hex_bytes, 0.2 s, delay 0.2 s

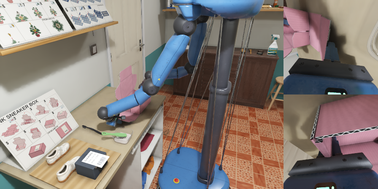R -33 782 1469, -33 93 15, -42 0 -91, 13. L -180 784 1120, 29 73 62, -31 68 -66, 0. Base. Camera 807, -1 46 89, 100 3 0

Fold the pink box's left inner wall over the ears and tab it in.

800800800800800800F587F77338AA8528017F7FFF800800800
